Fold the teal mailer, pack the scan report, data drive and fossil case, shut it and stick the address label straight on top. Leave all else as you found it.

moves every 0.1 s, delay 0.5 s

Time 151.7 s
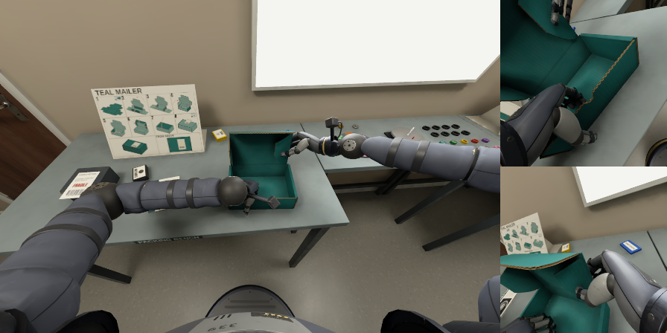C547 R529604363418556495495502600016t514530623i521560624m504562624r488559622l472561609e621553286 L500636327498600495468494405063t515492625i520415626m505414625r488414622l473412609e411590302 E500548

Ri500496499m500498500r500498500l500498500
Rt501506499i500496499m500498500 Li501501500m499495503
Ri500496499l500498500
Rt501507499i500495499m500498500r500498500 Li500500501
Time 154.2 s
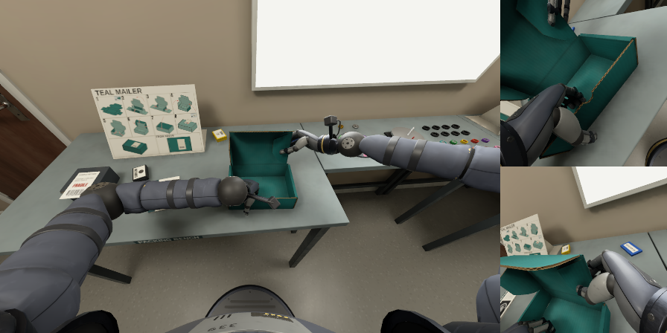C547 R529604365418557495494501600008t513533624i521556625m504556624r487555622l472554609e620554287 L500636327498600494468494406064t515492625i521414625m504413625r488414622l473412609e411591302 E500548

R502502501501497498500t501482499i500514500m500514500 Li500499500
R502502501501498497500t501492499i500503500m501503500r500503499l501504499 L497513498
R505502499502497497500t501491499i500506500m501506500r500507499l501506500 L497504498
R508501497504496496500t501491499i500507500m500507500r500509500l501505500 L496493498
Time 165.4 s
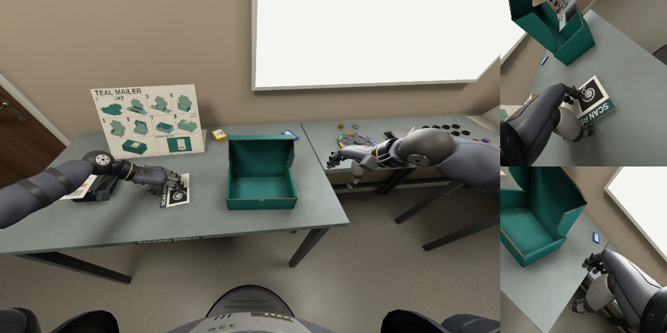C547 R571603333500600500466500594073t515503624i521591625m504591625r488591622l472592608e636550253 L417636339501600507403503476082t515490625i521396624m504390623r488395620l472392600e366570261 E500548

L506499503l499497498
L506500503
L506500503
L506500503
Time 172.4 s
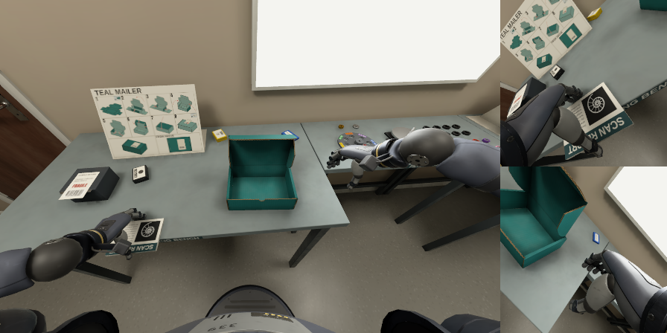C548 R571603333500600500466500594073t515503624i521591625m504591625r488591622l472592608e636550253 L407637299499600508509508401096t516518621i521390622m504391624r488392621l473399604e361544225 E500548

L501501496502500500500t500493502i500504502m500502501r500506500l499500500
L501501495504500500500t500497501i500505502m500506501r500505500l499500500
L500501495504500501500t500496500m500506500r500506500l499502501
L500501496504500501500i500506500
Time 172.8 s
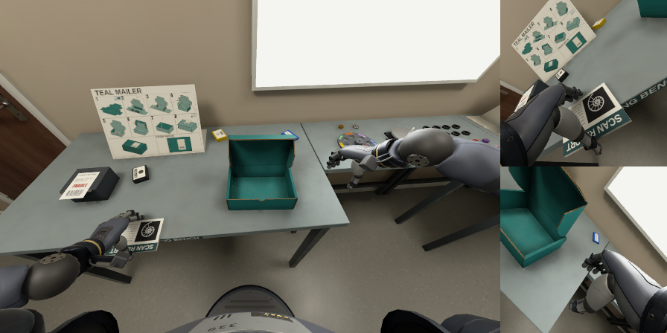C547 R571603333500600500466500594073t515503624i521591625m504591625r488591622l472592608e636550253 L408637298498599516509516402096t515510624i521393624m504393625r488393621l473399604e362544224 E500548

L501501496504500500500t500498499m500504500r500506500l500502501
L500502496504500500500t500497500i500504500m500505500
L500502496504500501500t500495500i500504500m500505500r500506500l500502501
L500501496505500501500t500495500i500505500m500505500
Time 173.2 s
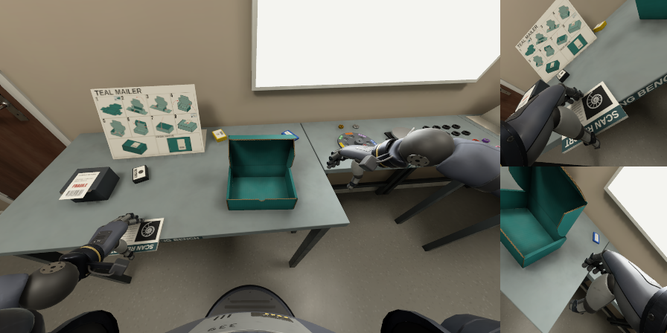C547 R571603333500600500466500594073t515503624i521591625m504591625r488591622l472592608e636550253 L408638296498598521508521403092t515505625i521398625m504399626r488400621l472403606e362544224 E500548

L500501496506500500500t500496500m500505500r500505500l500504502
L500502496506500500500t500496500i500504500m500505500l500504501
L501502496506500501500t500495500i500505500m500505500r500506500l500504501
L500502496507500501500i500505500m500505500l500504501
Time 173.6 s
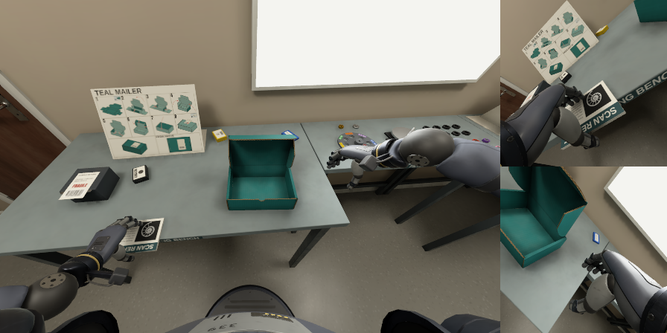C547 R571603333500600500466500594073t515503624i521591625m504591625r488591622l472592608e636550253 L408638294497596527508527404082t515501625i521404626m504404625r488406621l473405607e362545224 E500548

L500502496507500500500t500496500i500505500m500505500r500505500l500505500
L501502496508500500500t500496500i500505500m500505500r500504500
L500502497509500501500t500496500i500505500m500505500r500505500l500504500
L500502497510500501500t500496500i500505500m500505500r500504500l500504500
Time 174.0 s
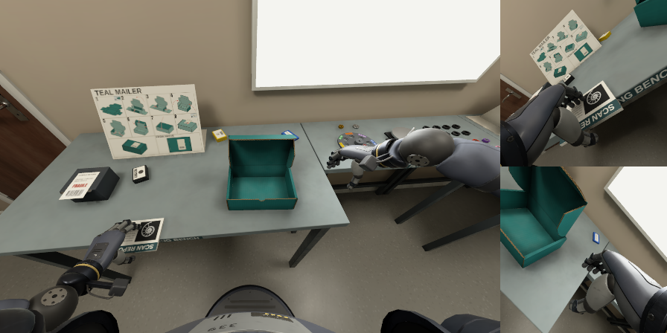C547 R571603333500600500466500594073t515503624i521591625m504591625r488591622l472592608e636550253 L408639293496593536508536407070t515495624i521411625m504410625r488412621l473410609e361546225 E500548

L500502497511500501500t500496500i500505500m500505500r500505500l500506500
L500502498513500502500t500496500i500505500m500505500r500505500
L500503498515500502500t500492500i500505500m500505500r500505500l500505500
L501503499514500501500t500496500i500505500m500505500r500505500l500504500
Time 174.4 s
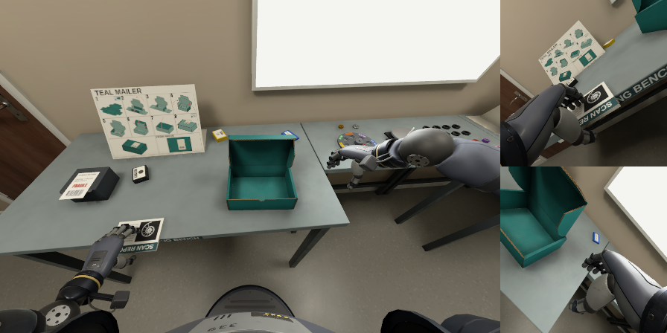C547 R571603333500600500466500594073t515503624i521591625m504591625r488591622l472592608e636550253 L408639292496588547508547412059t515490624i521417625m504417625r488418621l473416609e361550228 E500548

L501502501512500501500t500496500i500505500m500505500
L500502502511500501500t499500500i500501500m500501500
L500502501510500501500t500495499i500502499m500501499e502516508
Lt500497500i501501500m500501500
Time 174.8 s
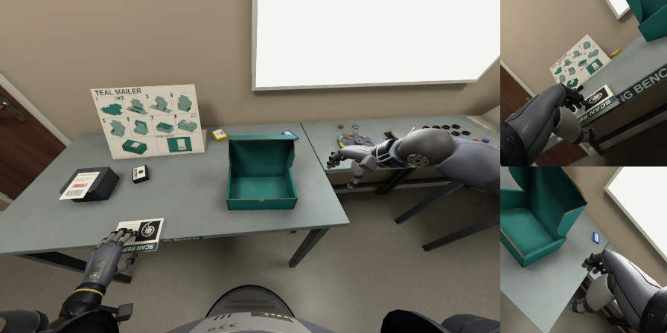C547 R571603333500600500466500594073t515503624i521591625m504591625r488591622l472592608e636550253 L408640291494577563506564423047t515485624i521423625m504423625r488424621l473422609e360558235 E500548

Lt500497500i500502500
L500500501501500500500t500495499i500504500m500502500
Lt499500500i500499500m500500501
Lt500501500i500498500m500499500
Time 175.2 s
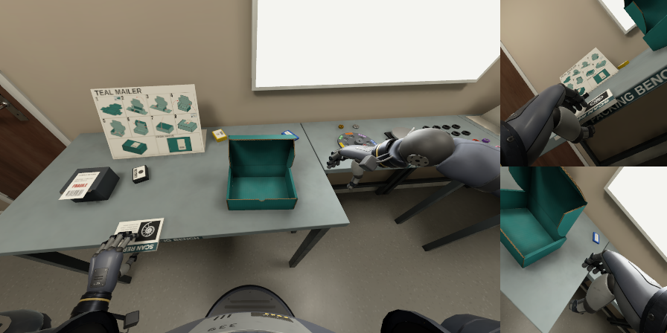C548 R571603333500600500466500594073t515503624i521591625m504591625r488591622l472592608e636550253 L408640292493565576505576435040t515481624i520427625m504427625r488427621l473425609e362567241 E500548

Lt500498501i500503500m500504500r500504500l500504500
Lt500496500m500506499l500505500
Lm500505500r500504500l500505500
Lt500495500i500504500m500505500r500504500l500505500
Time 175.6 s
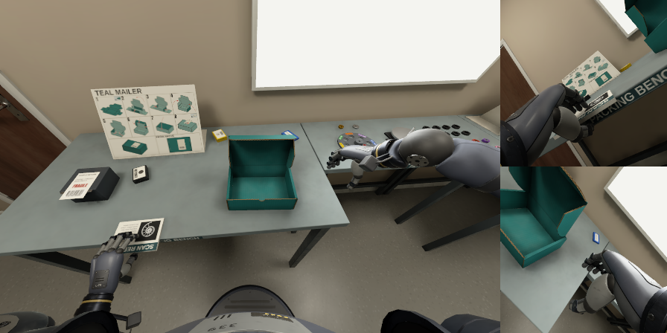C547 R571603333500600500466500594073t515503624i521591625m504591625r488591622l472592608e636551253 L408640292493563577505577437033t515477624i521430625m504428625r488427621l473425609e362568241 E500548

Li500504500m500504500r500504500l500505500
Lt500496500i500504500m500501500r500504500l500505500
Lt500496500i500502500m500499500r500504500l500504500
Lt500497499m500502499r500505500l500504500
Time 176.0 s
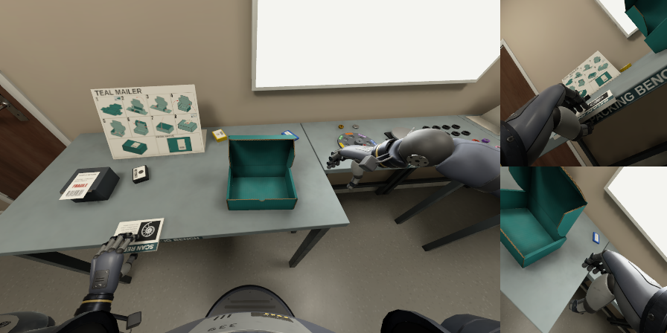C547 R571603333500600500466500594073t515503624i521591625m504591625r488591622l472592608e636551253 L408640292493564577505577437027t515475624i521433625m504433625r488431621l473430609e362568241 E500548

L500499500t501493498i500504499m500504499
L500491502499500500500t501492498i500505499r500501500
L499483505t501491498i500507498m500504499r500502499l500501500
L499478506498500500500t500492498m500504499
